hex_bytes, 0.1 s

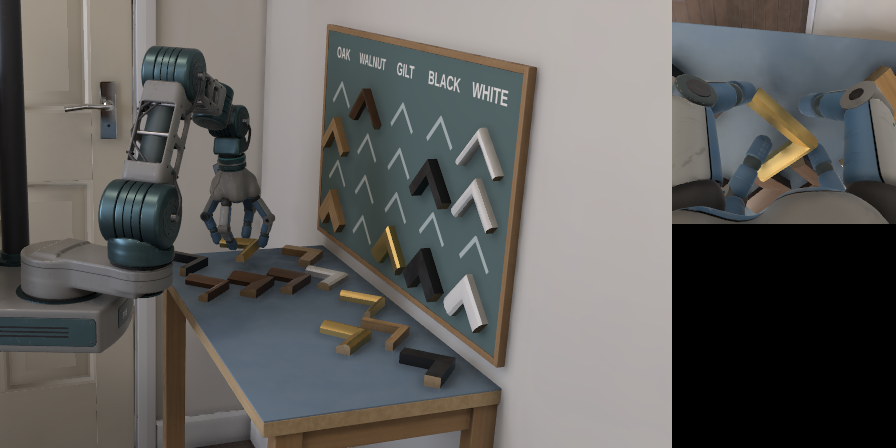R -180 585 1946, 11 99 6, 94 -8 -32, 84, tips 0 -51 157, 33 0 154, 0 53 158, -33 0 154. Base. Camera 641, 1 27 96, 100 -5 0

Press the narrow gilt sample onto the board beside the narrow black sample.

7E48EB79D75A89F80A90F800800800800800800800800800800800800800800800
